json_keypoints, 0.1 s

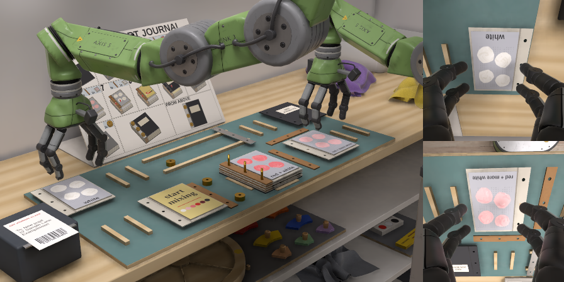R 398 -230 85, 0 0 -100, -1 100 0, 75, tips 19 -45 147, 18 45 147, -18 45 147, -18 -45 147. L 588 342 85, 0 0 -100, 1 100 0, 75, tips 18 45 147, 18 -45 147, -18 -46 146, -18 45 147. Base. Camera -495 939 626, 69 -62 -38, -67 -74 -2
{"right": {"points": [397.5, -229.9, 204.6, 398.0, -277.3, 84.6, 397.0, -182.4, 84.6], "thumb": [18.7, -45.4, 146.9], "index": [18.4, 45.4, 146.7], "middle": [-18.4, 45.5, 146.7], "ring": [-18.4, -45.5, 146.8]}, "left": {"points": [587.0, 341.7, 205.3, 587.8, 389.1, 85.3, 587.3, 294.1, 85.3], "thumb": [18.2, 45.5, 146.9], "index": [18.4, -45.4, 146.9], "middle": [-18.4, -46.1, 146.3], "ring": [-18.4, 45.2, 147.0]}, "base": [0.0, 0.0, 0.000]}

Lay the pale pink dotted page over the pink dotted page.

{"right": {"points": [397.4, -230.6, 197.1, 397.8, -278.0, 77.1, 396.9, -183.0, 77.2], "thumb": [18.6, -45.6, 146.9], "index": [18.4, 45.8, 146.7], "middle": [-18.4, 46.2, 146.7], "ring": [-18.4, -45.6, 146.8]}, "left": {"points": [587.3, 341.8, 205.3, 588.0, 389.5, 85.3, 587.5, 294.1, 85.3], "thumb": [18.2, 45.7, 146.9], "index": [18.4, -45.7, 147.0], "middle": [-18.4, -46.1, 146.2], "ring": [-18.4, 45.6, 147.0]}, "base": [0.0, -0.2, 0.000]}
